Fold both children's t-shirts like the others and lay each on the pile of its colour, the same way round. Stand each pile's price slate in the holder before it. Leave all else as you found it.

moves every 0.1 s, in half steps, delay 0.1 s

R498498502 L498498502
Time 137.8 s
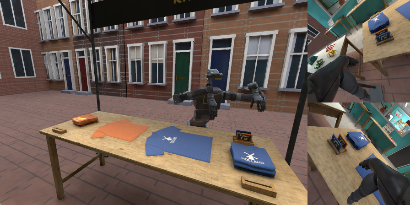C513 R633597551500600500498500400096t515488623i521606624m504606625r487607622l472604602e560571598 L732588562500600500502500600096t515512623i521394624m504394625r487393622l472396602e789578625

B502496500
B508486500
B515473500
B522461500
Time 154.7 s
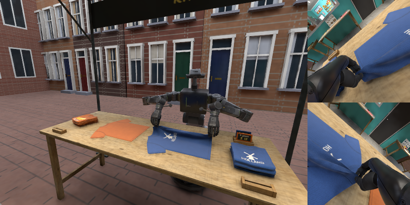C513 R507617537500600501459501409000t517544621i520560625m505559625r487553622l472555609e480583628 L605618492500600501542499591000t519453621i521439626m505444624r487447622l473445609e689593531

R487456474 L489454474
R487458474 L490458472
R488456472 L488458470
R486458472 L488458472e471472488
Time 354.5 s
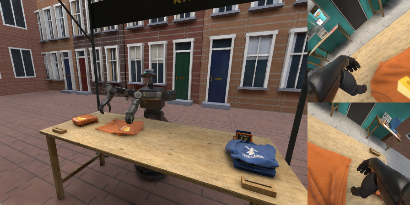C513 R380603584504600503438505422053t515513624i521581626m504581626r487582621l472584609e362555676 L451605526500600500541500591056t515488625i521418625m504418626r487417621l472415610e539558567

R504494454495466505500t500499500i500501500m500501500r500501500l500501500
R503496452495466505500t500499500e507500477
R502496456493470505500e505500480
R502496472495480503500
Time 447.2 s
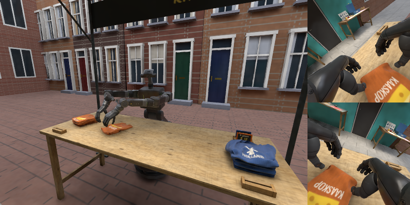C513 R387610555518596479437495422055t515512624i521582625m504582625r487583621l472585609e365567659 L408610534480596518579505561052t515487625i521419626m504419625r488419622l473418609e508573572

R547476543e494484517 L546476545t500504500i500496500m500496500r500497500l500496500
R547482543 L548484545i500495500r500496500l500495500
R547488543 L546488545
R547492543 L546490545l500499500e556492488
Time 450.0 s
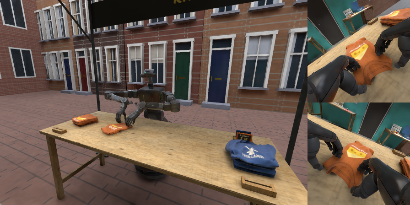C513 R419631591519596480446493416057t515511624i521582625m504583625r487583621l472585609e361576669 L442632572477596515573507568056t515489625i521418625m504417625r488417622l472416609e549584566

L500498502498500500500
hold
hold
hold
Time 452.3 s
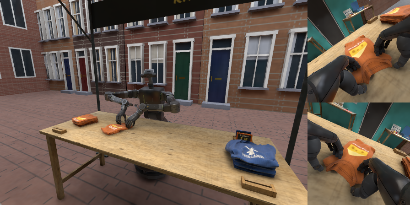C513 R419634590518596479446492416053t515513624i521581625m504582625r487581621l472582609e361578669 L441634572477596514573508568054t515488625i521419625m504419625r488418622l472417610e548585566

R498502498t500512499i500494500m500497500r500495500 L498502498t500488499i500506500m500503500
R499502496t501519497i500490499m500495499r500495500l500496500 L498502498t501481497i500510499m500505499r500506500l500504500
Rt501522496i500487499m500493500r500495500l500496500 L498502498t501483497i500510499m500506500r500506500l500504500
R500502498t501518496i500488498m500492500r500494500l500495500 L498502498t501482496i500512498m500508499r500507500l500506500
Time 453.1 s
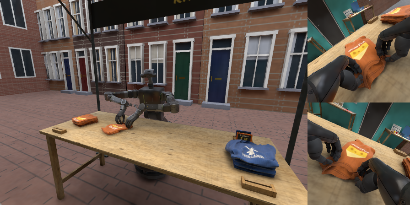C513 R418634588518596479446492416005t517543619i521560623m504567624r487566621l472568609e361578668 L439634570477596514573508568004t517456619i521440622m504434623r488433621l472432610e547585566

R500504498t500505499i499495499m500494500r500495500l500495500 L498504500t500496500i500504500m500505500r500506500l500505500
R500504498t500505498i499495499m500494499r500495500l500496500 L498504500t500496500i499504500m500504500r500505500
R500504498t500506498i500495499l500496500 L498504498t500495499i499505499m500504499r500505500l500504500
R500504498t501506498i500494499m500496500r500497500 L498504498t500495499i500506499m500504500r500505500l500504500
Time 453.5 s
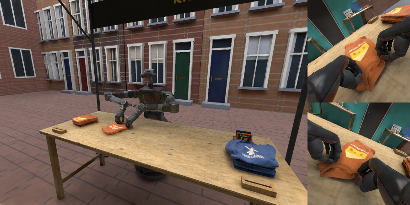C513 R417634587518596479446492416001t516544619i520559623m505562623r487561621l472563609e361578668 L439634570477596514573508568000t516454619i520443623m504439623r488438621l472436610e546585566

R500502498t501507498i500493498l500498500 L498504498t499514505i501494502m500497502r500500501l501502500
Rm500497500r500498500l500498500 Lt499510505i501499502m500501502r500504500l501506500
R502504500t501509497i500492498m500497500r500498500l500497500 Lt499507504m500501502r500504501l500506500
Rm500497500 Li500503501l500506500
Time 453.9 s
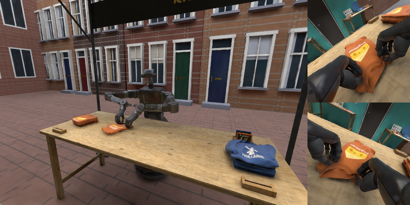C513 R417634587518596480446492416000t517545620i521559624m505560623r488558621l472561609e361578668 L438634569477596514573508568006t515462624i521441625m504441625r488441621l472443610e546585566

Ri499491497m500497500r500498501 L504504503t500497501i500505500m500503501r500504500l500506500
Rt501510496i499490497m500497500l501498500 Li500505500m500504500r500506500l500506500
Rm500497500r500498500 L504504503t500496500i500506500m500504500l500505499
Lt500494500i500506500m500505500r500505500
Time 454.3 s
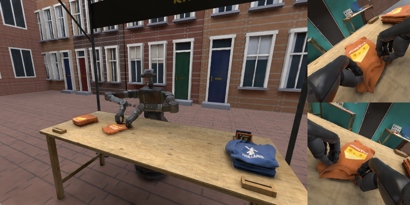C513 R417634587518596479446492416000t516544621i521558625m505558623r488557622l473558609e361578668 L438634569477596514573508568000t515460625i521446626m504445625r488447622l472450609e546585566

Rt501511495i500490496m500496499r500498500l500499500 Li500506499r500505500
Rt501512495 Lt500494499i499506498m500504500r500505500
Lt500494499m500505500
R503504505 L504504503
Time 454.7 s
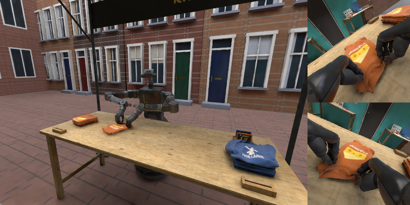C513 R417634586518596479446492416000t517544621i521559625m505557623r488555622l472557609e361578668 L438634569477596514573508568000t515458626i521449626m504450625r488452622l472451609e546585566

Ri499489496r500499500l500499500 Li500504499m499500500
Lt502484494i499510496m500503498
Lt503476491i498515494m500506497
Lt503473489i498516493m501507497
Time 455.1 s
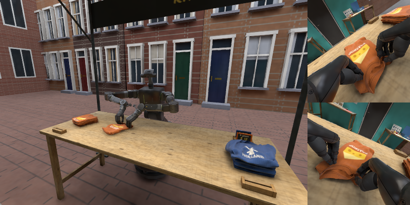C513 R417634587518596479446492416000t517544621i521559625m505557623r488555622l472556609e361578668 L438634569477596514573508568000t513457625i520450625m504451625r488453622l472451609e546585566

Lt504473489
hold
Li501517493
hold
hold
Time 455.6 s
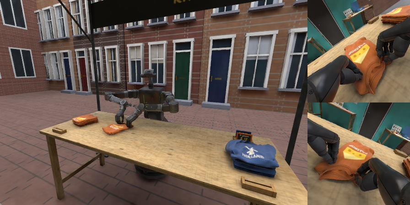C513 R417634587518596479446492416000t517544621i521559625m505557623r488555622l472556609e361578668 L438634569477596514573508568000t513455625i520449626m505451625r488453622l472451609e546585566

L504494503t504476490i499516493m500506497
L504484503t503484494i499511496m500504498r499499500l500499501
L502478502t502500498i500497500m500496499r499493500l500494501
L502480500t501501499i500501499m500499500r500497500l500497500
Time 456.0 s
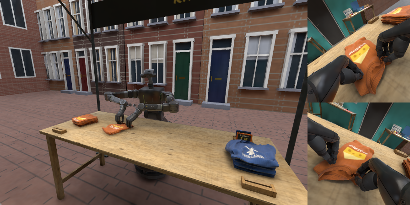C513 R417634587518596480446492416000t517544621i521559625m505557623r488555622l472556609e361578668 L438631569477596515573507568000t514456625i521449626m504450625r487451622l472449610e546584566

L502486500t501506499i500493500m500494500r500493500l499493500
L502492500t501502500i500498500m500498501r500498500l500497500
Lt501506500i500491501m500493501r500493500l500494500
L502496500t500502500i500498499m500498500r500498500l501498500
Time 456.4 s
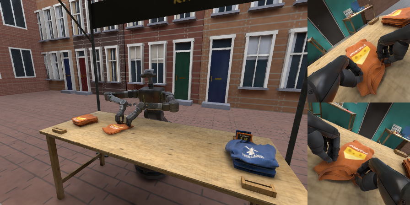C513 R417634587518596479446492416000t517544621i521559625m505557623r488555622l472556609e361578668 L438630569477596515573507568001t515461624i521445626m504446625r487445622l472443609e546583566

Lt500507500i500493499m500493500r500493500l500493500
L502496502t500501500i500499499m500499500r500499500l500498500
L504496503t500506500i500494500m500494500r500494500l500494500
L504496503502498500500t500502500i500498500m500498500r500498500l500498500
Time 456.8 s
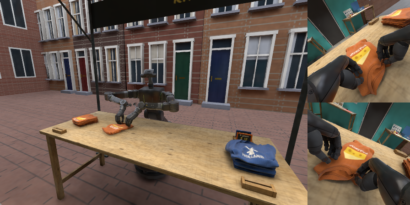C513 R417634587518596479446492416000t517544621i521559625m505557623r488555622l472556609e361578668 L439629569477596515573507568010t515466624i521440625m504441626r487440622l472438609e546583566

L504496501t500508500i500493500m500492500r500492500l501493500
L502498500500500500500t500502500i500498500m500498500r500498500l500498500
L502498500t500507500i500494500m500494500r500494500l500494500
L502498502t501502500i500498500m500498500r500499500l500498500
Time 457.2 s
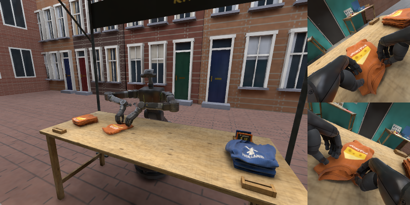C513 R417634587518596479446492416000t517544621i521559625m505557623r488555622l472556609e361578668 L439629569477596515572507569020t514471624i521435625m504435625r487435622l472433609e547583566

L504496503t501507500i500493500m500493500r500493500l500493500
Lt500502500i500498500m500498500r500498500l500498500
Lt500507500i500494500m500494500r500493500l500493500
L502500502t500502500i500498500m500498500r500498500l500498500
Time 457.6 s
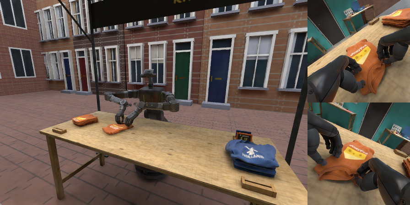C513 R417634587518596479446492416000t517544621i521559625m505557623r488555622l472556609e361578668 L439629569477596515572507569031t515476624i521430625m504430625r487430622l472428609e547583566

L502502502t500507500i500493500m500493500r500493500l500493500
L502508502t500502500i500498500m500498500r500499500l500499500
L502512500t500507500i500494500m500494500r500494500l500494500
L502514500t500510500i500490500m500490500r500490500l500490500
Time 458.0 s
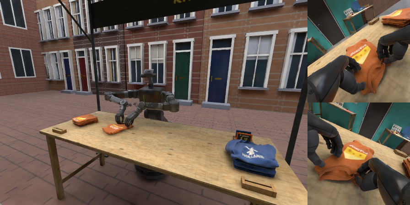C513 R417634587518596479446492416000t517544621i521559625m505557623r488555622l472556609e361578668 L439631569477596515572507569042t515482624i521424625m504424626r487424622l472422610e547584566

L502510502t500511500i500489500m500489500r500489500l501490500
hold
L500498502l500498499
hold
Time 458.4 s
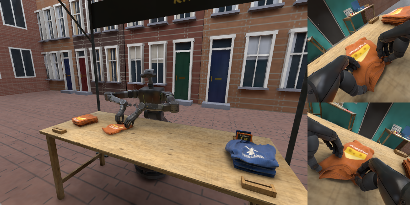C513 R417634587518596479446492416000t517544621i521559625m505557623r488555622l472556609e361578668 L439632570477596515572507569063t515492624i521414625m504414626r487414622l473412610e547585566

hold
L502498500l500499500
hold
L502504500
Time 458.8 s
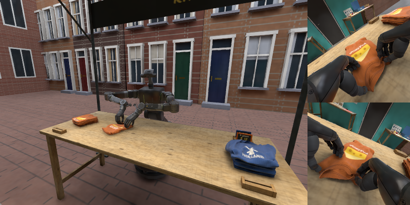C513 R417634587518596479446492416000t517544621i521559625m505557623r488555622l472556609e361578668 L439632569477596515572507569064t515493624i521414625m504414625r487413622l472411609e547585566

L500508502
L500512502
L500510502
L502508502
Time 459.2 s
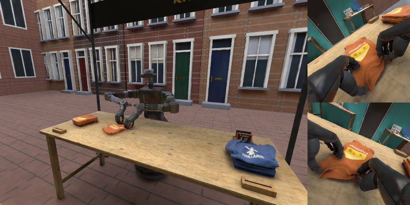C513 R417634587518596479446492416000t517544621i521559625m505557623r488555622l472556609e361578668 L439634570477596515572507569064t515493624i521414625m504414625r487413622l472411609e547586566

L502506502
hold
L502506500
hold
Lr501500499
L502506502
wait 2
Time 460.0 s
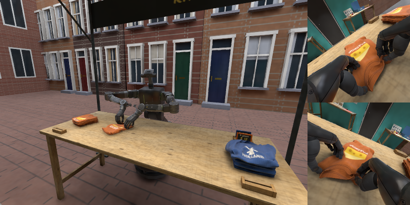C513 R417634587518596479446492416000t517544621i521559625m505557623r488555622l472556609e361578668 L439634570477596515572507569064t515493624i521414625m504414625r488413621l472411609e547586566

Li500501500r500505501l500505500
Lt500491500i500505500m500502500r499506501l500506500
Lt501482499i499510500m500505500
Lt501475497i499513499m500507499r500504500l500502500
Lt501478496i500513499m500509499r500506500l500505500
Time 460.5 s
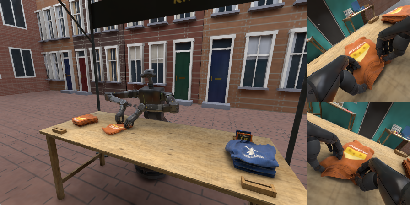C513 R417634587518596479446492416000t517544621i521559625m505557623r488555622l472556609e361578668 L439634569476596514572508568043t516477624i521423625m504417625r487418622l472417609e547586566

Lt501485496i500511498m500511499r500510500l500508500
L504506503t501489497i500510498m500511499r500511500l500509500
Lt500496500i500506500m500508500r500511500l500508500
L504508503t500494499i500507499m500507500r500509500l500507500
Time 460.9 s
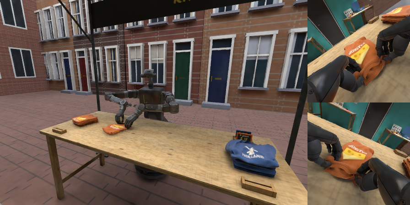C513 R417634587518596479446492416000t517544621i521559625m505557623r488555622l472556609e361578668 L439634569476596514573508568017t517463620i521434624m505429624r488427622l472427609e547586566

Lt500494499i500506499m500506500r500508500l500505500
Lt500497500i500505499r500507500l500505500
Lt499502501i500502500r500502500l500504500
Lt499504502i500501501m500501501r500501500l500504500
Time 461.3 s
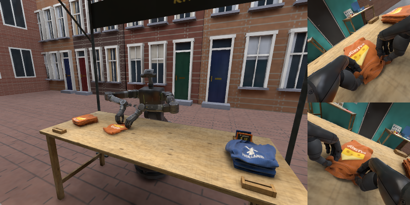C513 R417634587518596479446492416000t517544621i521559625m505557623r488555622l472556609e361578668 L439634569476596514573508568013t516463622i521437624m505434624r488432622l472434609e547586566

Lt499505502i500500501
Lt499504502l500502500
Lm499502500r499500500l500502500
Lt500502500
Lt500501500l500502500
Lt500499500i500501500
L504508503t500492498i500504499m500503500
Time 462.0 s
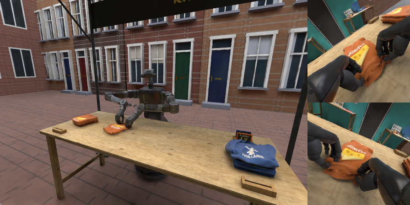C513 R417634587518596479446492416000t517544621i521559625m505557623r488555622l472556609e361578668 L439634569476596514573508568018t515469624i521436625m504434624r487432621l472438609e547586566

Lt501485495i500508498m500505499r500502500
Lt502481493i500511497m500506499
L506506503
Lm500505499r500502500l501501500
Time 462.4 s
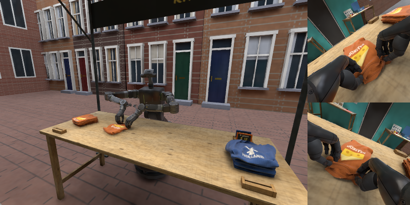C513 R417634587518596479446492416000t517544621i521559625m505557623r488555622l472556609e361578668 L439634569476596514573508568005t517459621i521440624m504437624r488433621l472438609e547586566

Li499509497m501505499
Lt500489496r500502500l500502500
Lm500505499
Li499510497r500502500
Lt501488496l500501500
Lm500505499
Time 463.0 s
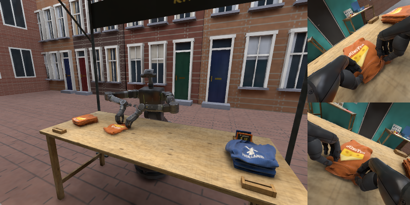C513 R417634587518596479446492416000t517544621i521559625m505557623r488555622l472556609e361578668 L439634570476596514573508568004t517458621i521440625m504439624r488435621l472441609e547586566

L504508501t501488495i500511496r500502500l500501500
L504508501502498498500t501487494m501506498l500501500
Ll500501500
Lr500502500
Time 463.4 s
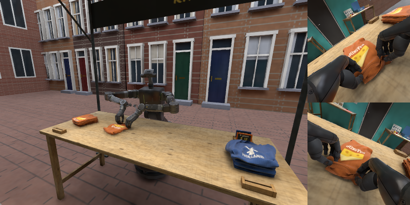C513 R417634587518596479446492416000t517544621i521559625m505557623r488555622l472556609e361578668 L439634569476596514572508569003t517458621i521440625m505440624r488437621l472442609e547586566

hold
R502500502502498498500 L504502503t500487495
R500490500504496499500 L502494500503498496500r500502500
R496478499504496499500 L498482498505496497500
R494470497503496496500t500510497i499490497m500497500r500499500 L497472495505494497500i499512496r500502499l500501500
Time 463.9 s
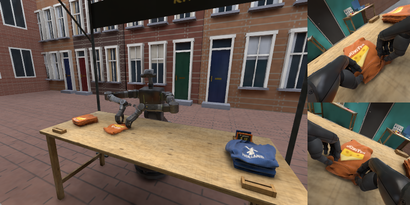C513 R416632587520596482448495415000t517545621i521559625m505557624r488555622l472556609e361576669 L438632569478596516571505570003t517458622i521440625m505440625r488439621l472442609e546585566

R493466495502496498500t500503499i500493498m500499500 L495468493t500492497i499509498m500504499r500501500
R491466493500496500500t499501500i500495498 L493466491t499499500i499505499m499502500
R489466490498498502500i500494499m500499500r500499500l500499500 L492466487498500502500i500506499r500499501
R488468486498500502500 L490466482496500501500t500496499m500503499r500500501l500501500
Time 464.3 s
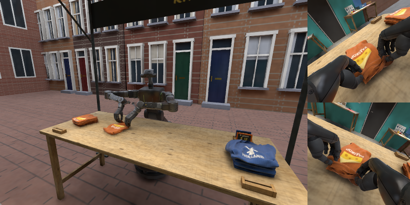C513 R414625585520596482450495414000t516543622i521558625m504557624r488554622l472556609e361573671 L437626566478596515570505571004t516460623i521442625m504440625r488439621l472443609e544582566

R484466482495500503500 L487466480496500501500r500501500
R483466477495500503500t500504499i500495498r500499500l500499500e502480498 L483464477495500503500i500505498m500503499l501501500e486480500
R479464475495500503500 L480464473m500503499r500502499e486480500
R480464471495500503500m500499500 L480466473495500503500l500501500e484482500
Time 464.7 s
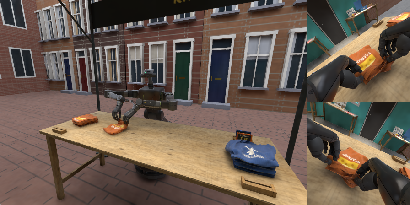C513 R410618580518596480450491414000t516543622i521557625m504556625r488553622l472555609e361569671 L433619561476596513570508571004t516461623i521443625m504441625r488440621l473444609e541578566

R480466469495500503500 L478466471495500505500
R479462465495500503500 L476462468495500505500
R476460466495500503500 L474462466495500503500
R476460466495500505500 L476460468494500503500
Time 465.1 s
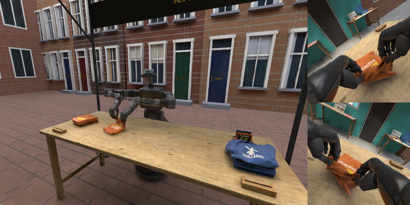C513 R405611572516596477450488414000t516543622i521557625m504556625r488552622l472554609e362567669 L427612554474596510570512571004t516461623i521443625m504441625r488441621l472445609e537575566

R476460468493500505500 L476458468493498505500
R478456469493500505500 L478456471493498505500
R480454471493500505500 L480454471493500505500
R480452471493500505500e508480487 L480452471493500507500
